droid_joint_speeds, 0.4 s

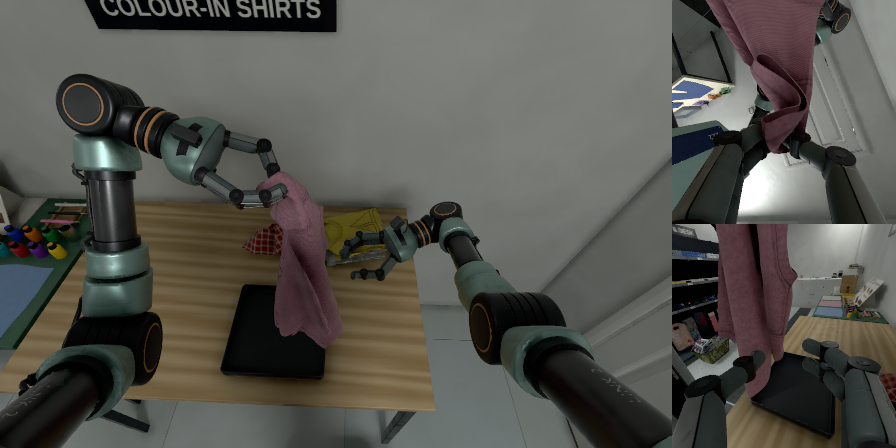R joints 43 1 32 73 -106 -21, 531 -37 1114, -33 92 -21, 94 34 1, 40, tips 0 -29 145, 12 28 147, -12 28 147. L joints 38 11 106 101 -111 -155, 447 75 1421, -25 -91 -33, 84 -37 40, 0, tips 0 2 141, 12 -5 145, -12 -7 145. Torso joints 945. Base. Head 0 49. Camera 134 0 1703, 66 0 -75, 0 -100 0

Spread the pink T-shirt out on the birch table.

[0.01, -0.11, 0.01, -0.09, -0.02, 0.00, 0.68, 0.000, 0.000, 0.000, 0.000, 0.000, 0.000, 0.000, 0.000, 0.000, 0.00, 0.00, 0.00, 0.00, 0.00, 0.00, 1.00, 0.000, 0.000, 0.000, 0.000, 0.000, 0.000, 0.000, 0.000, 0.000, 0.000, 0.000, 0.000, 0.000, 0.00, 0.00]
